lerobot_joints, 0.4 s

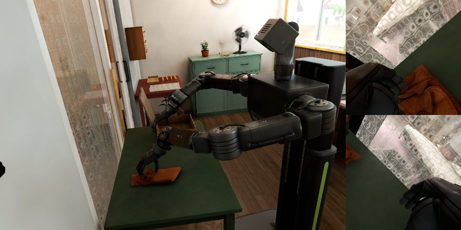R joints 81 71 -87 118 50 -62 59, 528 -294 123, 8 -1 -100, 100 -4 8, 45, tips 13 10 105, 18 68 105, 4 69 105, -10 69 102, -23 71 92. L joints 84 2 -103 67 47 -62 79, 627 -73 46, 7 0 -100, -100 5 -7, 50, tips 12 -8 104, 18 -71 106, 3 -70 105, -11 -71 102, -23 -73 92. Torso joints 650. Base. Camera 629 774 655, -15 -91 -38, -98 19 -9
{"right_j1.pos": 81.5, "right_j2.pos": 71.3, "right_j3.pos": -87.2, "right_j4.pos": 118.1, "right_j5.pos": 50.1, "right_j6.pos": -61.7, "right_j7.pos": 59.0, "right_grip.pos": 56, "right_thumb_x.pos": 12.7, "right_thumb_y.pos": 10.4, "right_thumb_z.pos": 104.6, "right_index_x.pos": 17.6, "right_index_y.pos": 68.1, "right_index_z.pos": 105.1, "right_middle_x.pos": 3.6, "right_middle_y.pos": 68.8, "right_middle_z.pos": 105.4, "right_ring_x.pos": -10.5, "right_ring_y.pos": 69.3, "right_ring_z.pos": 102.2, "right_little_x.pos": -23.4, "right_little_y.pos": 70.7, "right_little_z.pos": 92.1, "left_j1.pos": 83.7, "left_j2.pos": 1.9, "left_j3.pos": -102.8, "left_j4.pos": 67.2, "left_j5.pos": 47.3, "left_j6.pos": -61.6, "left_j7.pos": 79.0, "left_grip.pos": 62, "left_thumb_x.pos": 12.5, "left_thumb_y.pos": -7.6, "left_thumb_z.pos": 104.2, "left_index_x.pos": 17.6, "left_index_y.pos": -70.7, "left_index_z.pos": 105.5, "left_middle_x.pos": 3.3, "left_middle_y.pos": -70.4, "left_middle_z.pos": 104.9, "left_ring_x.pos": -10.5, "left_ring_y.pos": -70.7, "left_ring_z.pos": 101.9, "left_little_x.pos": -23.2, "left_little_y.pos": -73.0, "left_little_z.pos": 91.7, "t1.pos": 650.5, "forward.pos": 0.0, "left.pos": 0.0, "turn_left.pos": 0.0}

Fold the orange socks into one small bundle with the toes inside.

{"right_j1.pos": 80.1, "right_j2.pos": 66.1, "right_j3.pos": -87.6, "right_j4.pos": 120.7, "right_j5.pos": 43.5, "right_j6.pos": -66.8, "right_j7.pos": 68.2, "right_grip.pos": 56, "right_thumb_x.pos": 12.8, "right_thumb_y.pos": 10.1, "right_thumb_z.pos": 104.7, "right_index_x.pos": 17.6, "right_index_y.pos": 68.3, "right_index_z.pos": 105.2, "right_middle_x.pos": 3.6, "right_middle_y.pos": 68.9, "right_middle_z.pos": 105.3, "right_ring_x.pos": -10.5, "right_ring_y.pos": 69.1, "right_ring_z.pos": 102.2, "right_little_x.pos": -23.4, "right_little_y.pos": 70.7, "right_little_z.pos": 92.1, "left_j1.pos": 89.9, "left_j2.pos": 18.4, "left_j3.pos": -101.6, "left_j4.pos": 87.7, "left_j5.pos": 49.8, "left_j6.pos": -65.0, "left_j7.pos": 78.7, "left_grip.pos": 62, "left_thumb_x.pos": 12.4, "left_thumb_y.pos": -7.6, "left_thumb_z.pos": 104.2, "left_index_x.pos": 17.7, "left_index_y.pos": -70.9, "left_index_z.pos": 105.4, "left_middle_x.pos": 3.3, "left_middle_y.pos": -70.2, "left_middle_z.pos": 104.9, "left_ring_x.pos": -10.5, "left_ring_y.pos": -70.8, "left_ring_z.pos": 101.9, "left_little_x.pos": -22.9, "left_little_y.pos": -73.0, "left_little_z.pos": 92.0, "t1.pos": 651.1, "forward.pos": 0.0, "left.pos": 0.0, "turn_left.pos": 0.0}
